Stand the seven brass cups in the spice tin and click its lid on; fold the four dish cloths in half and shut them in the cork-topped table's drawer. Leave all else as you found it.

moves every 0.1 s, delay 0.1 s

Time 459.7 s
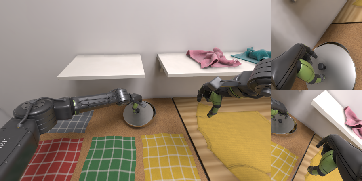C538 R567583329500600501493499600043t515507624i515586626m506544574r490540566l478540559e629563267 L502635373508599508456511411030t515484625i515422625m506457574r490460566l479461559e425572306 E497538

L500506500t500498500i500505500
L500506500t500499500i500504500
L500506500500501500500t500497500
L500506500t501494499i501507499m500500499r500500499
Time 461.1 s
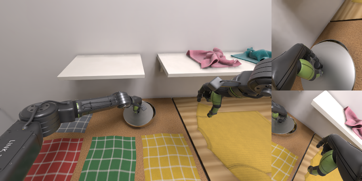C538 R567583329500600501493499600043t515507624i515586626m506544574r490540566l478540559e629563267 L502640374508599508455511411011t515472625i515434626m506457575r490460566l479461559e426575306 E497538

Li500506500
Li501506500
Lt500494499i500504498m500500499
Lt501489498i501507497m500500497r500500498l500500498
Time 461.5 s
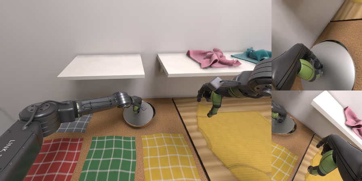C538 R567583329500600501493499600043t515507624i515586626m506544574r490540566l478540559e629563267 L502640374508599508456511411009t515473624i516440626m506457575r490460566l479461559e426575306 E497538

Lt501485497i501509496r500500497
Lm500500497l501500497
Lt501489497m500500497r500500497
Lm500500497r500500497l501499498
Lm500500497l500500498
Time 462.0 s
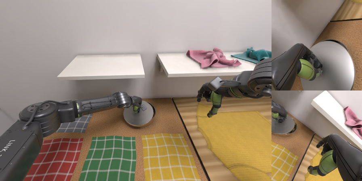C538 R567583329500600501493499600043t515507624i515586626m506544574r490540566l478540559e629563267 L502640374508599508455511411005t515469624i516441625m506456570r490460562l479461556e426575306 E497538

Lm500500497r500500497l500500498
hold
L501498500499500500500m500500497r500499497l500499498
L502497501498500501500
L502496502498500501500m500500497r500499498l500499498
L502497502498500501500
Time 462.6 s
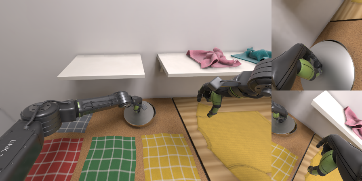C538 R567583329500600501493499600043t515507624i515586626m506544574r490540566l478540559e629563267 L503639374507600506455509411005t515468624i516441625m506456565r490459558l478460553e428574306 E497538

L503497502
L503497502499500501500m500499498r500499499l500499499
L503498503498500501500
L504498503
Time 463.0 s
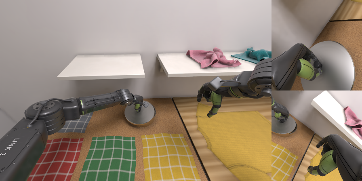C538 R567583329500600501494499600043t515507624i515586626m506544574r490540566l478540559e629563267 L504639376506600504455506411005t515468624i516441625m507455563r490459557l478459551e432574307 E497538

L504498503499500501500r500499499
L504498503
L505498503499500501500
L504499503e512497502
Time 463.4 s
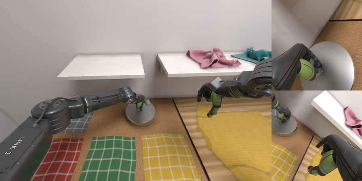C538 R567583329500600501493499600043t515507624i515586626m506544574r490540566l478540559e629563267 L506639377505600502455504411005t515468624i516441625m507455562r490458556l478458551e435574308 E497538

L504499503499500501500
L502498502
hold
L500498499
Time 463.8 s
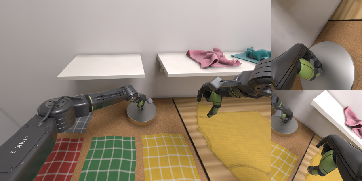C538 R567583329500600501493499600043t515507624i515586626m506544574r490540566l478540559e629563267 L508639379503600500455502411005t515468624i516441625m507455562r490458556l478458551e439573308 E497538

hold
hold
L499499499500500501500
L499500499499500501500
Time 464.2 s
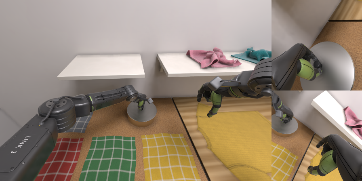C538 R567583329500600501493499600043t515507624i515586626m506544574r490540566l478540559e629563267 L509639379503600500455502411005t515468624i516441625m507455562r490458556l478458551e439573308 E497538

L499501499498500502500
L499502499498500502500
L500502499498500501500
L500503499499499501500
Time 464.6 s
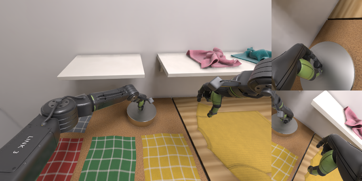C538 R567583329500600501494499600043t515507624i515586626m506544574r490540566l478540559e629563267 L508640379501600498455498411005t515468624i516441625m507455562r490458556l478458551e442573308 E497538

L499503499
L499502499
hold
hold
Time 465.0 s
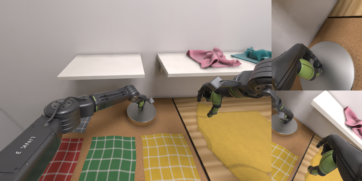C538 R567583329500600501493499600043t515507624i515586626m506544574r490540566l478540559e629563267 L508642379500600497456497410005t515468624i516441625m507455562r490458556l478458551e443574308 E497538

L499501498
hold
L499502499
L499503499
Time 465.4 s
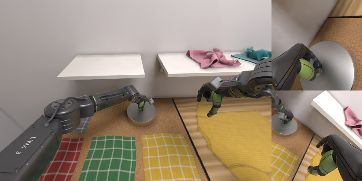C538 R567583329500600501493499600043t515507624i515586626m506544574r490540566l478540559e629563267 L508642380500600497456498410005t515469624i516442624m507455562r490458556l478458551e443574309 E497538

Lt502489497i501507498r500499500
hold
hold
L499504498
hold
L499505498
L499506498
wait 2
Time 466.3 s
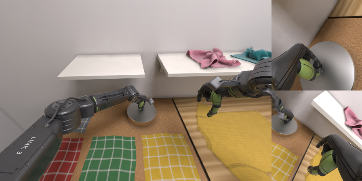C538 R567583329500600501493499600043t515507624i515586626m506544574r490540566l478540559e629563268 L509642380501600498456498410005t515469624i516442624m507455562r490457556l478458551e443574309 E497538

L499507498
L499508498
L499509498
L499510498
hold
Lt500489497i501508497
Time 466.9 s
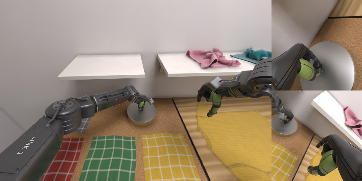C538 R567583329500600501493499600043t515507624i515586626m506544574r490540566l478540559e629563268 L509642381501600498456498410005t515469624i516442624m507455562r490457556l478458551e444575309 E497538

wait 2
L499511498
L499512498
L499513498
L499514498
hold
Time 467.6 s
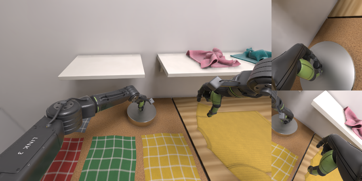C538 R567583329500600501493499600043t515507624i515586626m506544574r490540566l478540559e629563268 L509642381500600498456498410005t515469624i516442624m507455562r490457556l478458551e444575310 E497538

hold
L499511498
L499508498
L499505498
L499501498
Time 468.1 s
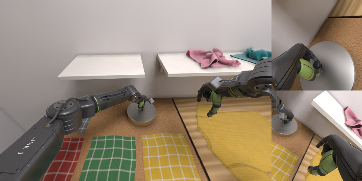C538 R567583329500600501493499600043t515507624i515586626m506544574r490540566l478540559e629563268 L509642380500600497456497410005t515469624i516442624m507455562r490457556l478458551e444575309 E497538

L499499498
L499496498
hold
hold
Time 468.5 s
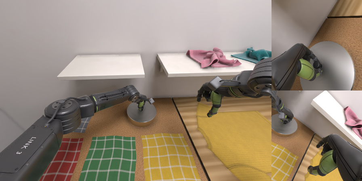C538 R567583329500600501493499600043t515507624i515586626m506544574r490540566l478540559e629563267 L508642379500600497456497410005t515468624i516442624m507455562r490457556l478458551e443574308 E497538

hold
L499496499
hold
L499496499
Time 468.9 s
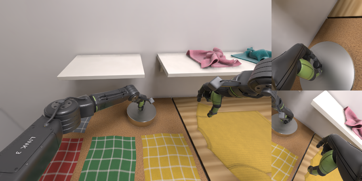C538 R567583329500600501493499600043t515507624i515586626m506544574r490540566l478540559e629563267 L508641379500600497456497410005t514468624i516442624m507455562r490457556l478458551e443574308 E497538

L499496499t502491498
L499495499
hold
L499497499
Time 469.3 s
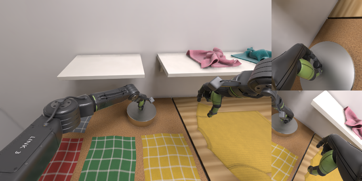C538 R567583329500600501493499600043t515507624i515586626m506544574r490540566l478540559e629563267 L508640379500600497456497410005t515468624i516441624m507455562r490457556l478458551e442573308 E497538

hold
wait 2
L499496498
L499494498
L499491499
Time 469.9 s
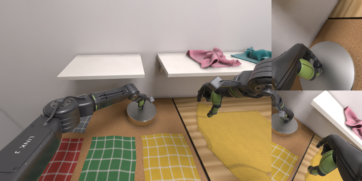C538 R567583329500600501493499600043t515507624i515586626m506544574r490540566l478540559e629563267 L508639379500600497456497410005t515468624i516441624m507455562r490457556l478458551e442573308 E497538

L499490499
L499490499
L498492498499500500500
L499494498
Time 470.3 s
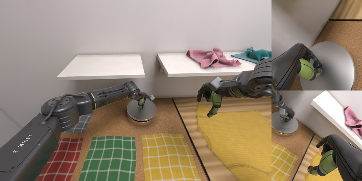C538 R567583329500600501493499600043t515507624i515586626m506544574r490540566l478540559e629563267 L508636379500600496456497410005t515468624i516441624m507455562r490457556l478458551e442571309 E497538

L499495499
hold
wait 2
L499500498
L499502498
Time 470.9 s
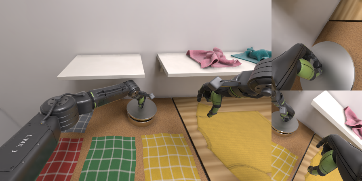C538 R567583329500600501493499600043t515507624i515586626m506544574r490540566l478540559e629563267 L508635379500600496456496410005t515468624i516441624m507455562r490457556l478458551e442571309 E497538

L499504498
L499504499
L499504499
L499504499e504501500
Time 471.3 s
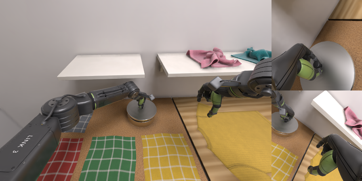C538 R567583329500600501493499600043t515507624i515586626m506544574r490540566l478540559e629563267 L508637379500600496456496410005t515468624i516441624m507455562r490457556l478458551e442572309 E497538

L500503498e504501500
L500502498e502501499
L499502498e503502500
L499502499e504503500
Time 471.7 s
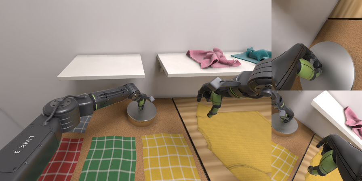C538 R567583329500600501493499600043t515507624i515586626m506544574r490540566l478540559e629563267 L509639379500600496456496410005t515468624i516441624m507455562r490457556l478458551e442573309 E497538

L499502499e502502499
L499502499
hold
hold
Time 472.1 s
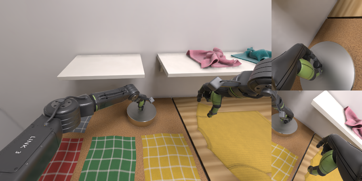C538 R567583329500600501493499600043t515507624i515586626m506544574r490540566l478540559e629563267 L508641379500600496456496410005t515468624i516441624m507455562r490457556l478458551e443573308 E497538

hold
L499500498
L499501498
hold
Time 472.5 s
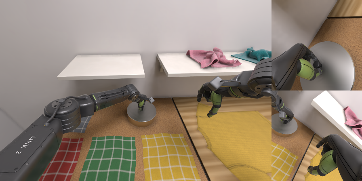C538 R567583329500600501493499600043t515507624i515586626m506544574r490540566l478540559e629563267 L508641379500600496456496410005t515468624i516441624m507455562r490457556l478458551e443573308 E497538

L499499499
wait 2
L499500498
L499501498t500491498i502510497
L499501499
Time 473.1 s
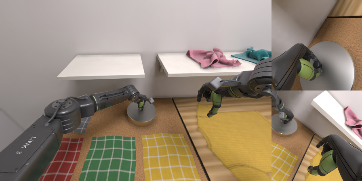C538 R567583329500600501493499600043t515507624i515586626m506544574r490540566l478540559e629563267 L508642379500600496456497410005t515469624i516442624m507455562r490457556l478458551e443574308 E497538

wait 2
L500502498
L500503498
L499504498
hold
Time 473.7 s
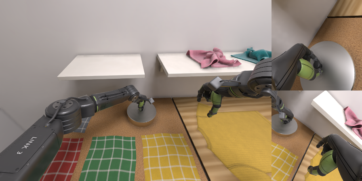C538 R567583329500600501493499600043t515507624i515586626m506544574r490540566l478540559e629563267 L509642380500600496456497410005t515469624i516442624m507455562r490457556l478458551e444574309 E497538

hold
L499506498
L499508498
hold
hold
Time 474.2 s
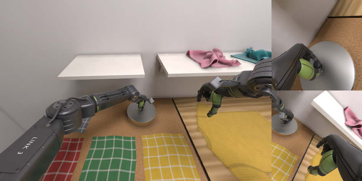C538 R567583329500600501493499600043t515507624i515586626m506544574r490540566l478540559e629563268 L509642380500600496456497410005t515469624i516443624m507455562r490457556l478458551e444574309 E497538

hold
L499511498
L499513498t501489497i501508498
hold
hold
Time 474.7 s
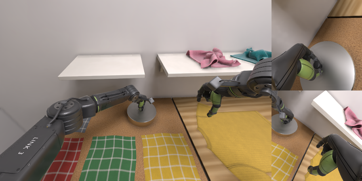C538 R567583329500600501493499600043t515507624i515586626m506544574r490540566l478540559e629563268 L509642381501600497456497410006t515470624i516443624m507455562r490457556l478458551e445575309 E497538

hold
L499516498
L499518497
hold
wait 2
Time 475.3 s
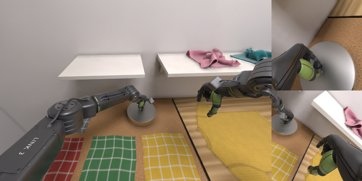C538 R567583329500600501493499600043t515507624i515586626m506544574r490540566l478540559e629563268 L509643381501600497456497410006t515470624i516444624m507455562r490457556l478458551e445575310 E497538

L499514497
L499511497
L499508497
L499504497
L499501497
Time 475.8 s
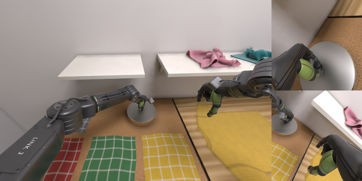C538 R567583329500600501493499600043t515507624i515586626m506544574r490540566l478540559e629563268 L509642380500600496456497410006t515470624i516444624m507455562r490457556l478458551e444575309 E497538

L499498497
hold
hold
L500497498
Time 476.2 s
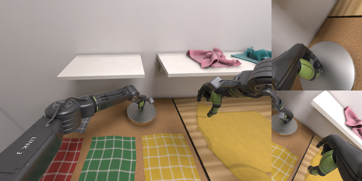C538 R567583329500600501493499600043t515507624i515586626m506544574r490540566l478540559e629563267 L508642379500600496456497410005t515469624i516443625m507455562r490457556l478458551e443574308 E497538

hold
hold
L500496498
hold
L499496499
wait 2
L499497499
L499498499
L499499499
hold
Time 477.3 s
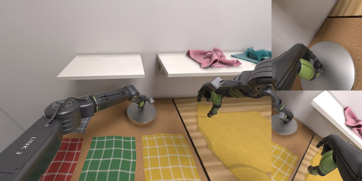C538 R567583329500600501493499600043t515507624i515586626m506544574r490540566l478540559e629563267 L509642379500600496456497410006t515469624i516442625m507455562r490457556l478458551e443574308 E497538

hold
Lt500495499i501505499
Lt500499500i500500501
Lt500502500i500498500
Lt500504500i499495500
Lt500510499i499487499m500500502r500501502l500501501
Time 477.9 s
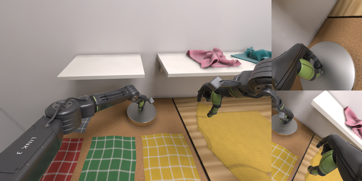C538 R567583329500600501493499600043t515507624i515586626m506544574r490540566l478540559e629563267 L509642379500600496456497410009t515472625i516441625m507455562r490457556l478458551e443574308 E497538

Lt500512500i499484500m500501507r500500504l501503503
Lt500507500i499484500m500501505r500501504l500501504
Lt500502500i500491500m500500506r500503504l501501503
Lt500499500i500495500m500500506r500503504l500499504
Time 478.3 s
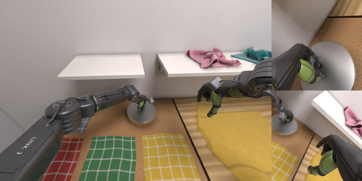C538 R567583329500600501493499600043t515507624i515586626m506544574r490540566l478540559e629563267 L508642379500600496456496410027t515482624i515425625m507456568r490458560l478460554e443574308 E497538

Lr500502504l501501504
Li499500501r500500502l500501504
Lm500500502r500500502
Li499501501l500500501
Lr500500502
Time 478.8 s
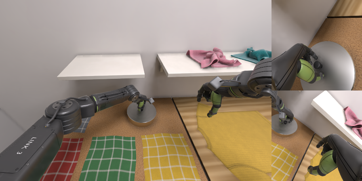C538 R567583329500600501493499600043t515507624i515586626m506544574r490540566l478540559e629563267 L509642380500600496456497410026t515481624i515424626m507456574r490460566l478461559e443574308 E497538

Li500501500
hold
Li500501500
Li500502500
hold
Li500502499
hold
Li500502499
Li500502500
R498500499t500505500i500496500 L499497498501500500500t500505500i500496500
R495502500 L499494498503500499500
R491506502t500505500i500496500 L499490498505499498500t500504500i500495500
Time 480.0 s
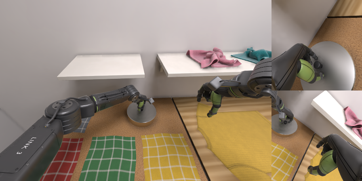C538 R566583329500600501494499600039t515510624i515584626m506544574r490540566l478540559e628563268 L508642379500600497456497410028t515483624i515424625m507456575r490460566l478461559e442574308 E497538

R487510504499499501500t500501500i500499500 L498488497505499498500i500498500e490492501
R483514506499498501500t500505500i500495500m500500499r500500499 L498487497506499498500e490490501
R479518508500497501500t500502500i500497500m500500501r500500501 L499486497506499497500
R476520509500497501500t500504500i500495500m500500499r500500499 L498486496506499497500
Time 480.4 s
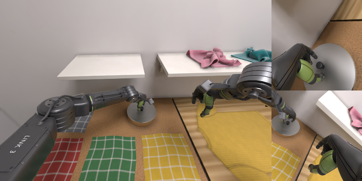C538 R562587331499600500492500600035t515513624i515581626m506544574r490540566l478540559e627566272 L508638379502600504457505410032t515486624i515421625m507456575r490460566l478461559e438571309 E497538

R474520509500497501500t500499500i500501500m500500501r500500501 L496486495506498497500
R472519510500497502500t500499500i500501500 L492488491505497498500
R472519511 L485491486502497499500
R471518511500498501500 L479494480499496499500
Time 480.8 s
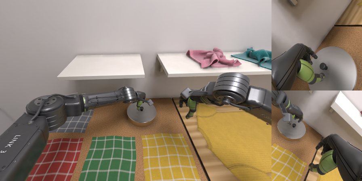C538 R550597336496600499487501599032t515514624i515579626m506544574r490540566l478540559e619573282 L506632377506599513460515409032t515486624i515421625m507456575r490460566l478461559e429569307 E497538

R471516512500497501500 L473495475498495499500
R470516512500497501500 L469495471497494500500e468494491
R470515512500498501500 L467495470497493500500e467492489
R471514512501498501500 L467494471496493500500
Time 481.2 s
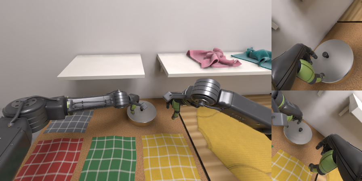C538 R537605341495600498483501599032t515514624i515579626m506544575r490540566l478540559e611579291 L495630366506599511468512406032t515486624i515421625m507456575r490460566l478461559e415567303 E497538

R471515512501498501500 L465492474496494499500
R471515512500498501500 L464489478496494499500
R472514512500498501500 L462486482495493499500
R474512511500498501500 L463485485495494499500e472487482
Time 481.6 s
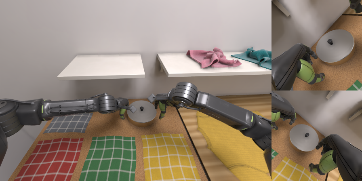C538 R525612347494600498480501598032t515514624i515579626m506544575r490540566l478540559e601583298 L480626355506600507478508403032t515486624i515421625m507456575r490460566l478461559e401565296 E497538

R478510509501498501500 L466485489495495499500e476486483
R482509507501498501500 L470486491496495499500
R485507506 L476487493497496499500
R489505505500499501500 L482490495497497500500
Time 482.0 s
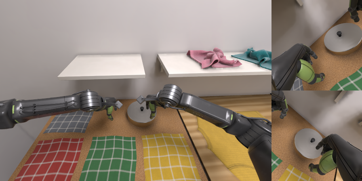C538 R517616350493600498478501597032t515514624i515579626m506544575r490540566l478540559e596586300 L468621351508600502485503401032t515486624i515421625m507456575r490460566l478461559e394561290 E497538

R492503503 L487493497498498500500
R496502501 L493495498
L498497498500499500500
R500499499
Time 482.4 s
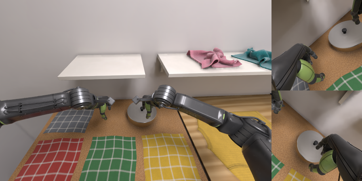C538 R513618352492600497477501597032t515514624i515579626m506544575r490540566l478540559e593587302 L462618350508600499488500401032t515486624i515421625m507456575r490460566l478461559e390559286 E497538

hold
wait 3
L501500499
hold
hold
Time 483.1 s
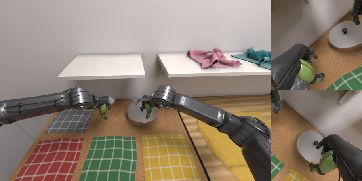C538 R513618352492600498477500597032t515514624i515579626m506544575r490540566l478540559e593587302 L462618349508600499489500401032t515486624i515421625m507456575r490460566l478461559e390559286 E497538

hold
B499502500
B496508500
B492517500
B488527500
